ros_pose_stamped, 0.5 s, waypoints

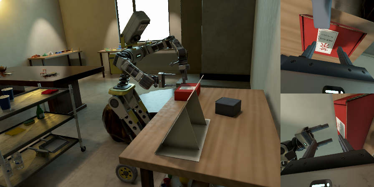R 408 -56 138, 99 13 -3, -3 3 -100, 70. L 489 -36 134, 11 -1 -99, 4 100 0, 69. Base. Camera 736 -1606 537, -35 89 -30, 94 34 -8
right_pose: {position: {x: 0.4085, y: -0.0556, z: 0.1381}, orientation: {x: -0.531, y: 0.480, z: -0.450, w: 0.533}}
right_gripper: {position: 0.0701}
left_pose: {position: {x: 0.4888, y: -0.0360, z: 0.1344}, orientation: {x: 0.018, y: 0.998, z: -0.003, w: 0.054}}
left_gripper: {position: 0.0695}
base: {forward: 0.0000, left: 0.0000, turn_left: 0.000}

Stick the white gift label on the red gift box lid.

right_pose: {position: {x: 0.4125, y: -0.0914, z: 0.1718}, orientation: {x: -0.477, y: 0.511, z: -0.505, w: 0.506}}
left_pose: {position: {x: 0.5256, y: -0.0193, z: 0.1952}, orientation: {x: 0.020, y: 0.998, z: -0.002, w: 0.052}}
base: {forward: 0.0001, left: 0.0001, turn_left: 0.000}
